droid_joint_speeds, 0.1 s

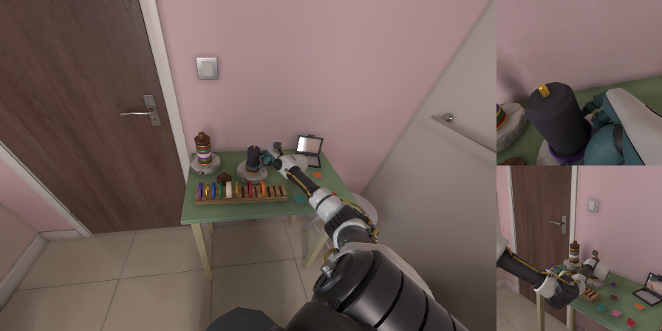R joints 14 50 73 67 -30 44, 564 -561 74, 60 51 -62, 65 -76 0, 50, tips 15 3 125, 15 91 126, 6 45 63, -10 41 57, -22 41 51. Torso joints 302. Head -41 38. Camera 90 -63 650, 55 -52 -66, -66 -75 4

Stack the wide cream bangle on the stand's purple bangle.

[-0.12, 0.19, 0.21, -0.03, -0.02, 0.27, 0.41, 0.000, 0.000, 0.000, 0.000, 0.000, 0.000, 0.000, 0.006, 0.017, 0.000, -0.002, 0.034, -0.001, 0.007, 0.022, 0.000, 0.00, 0.00]
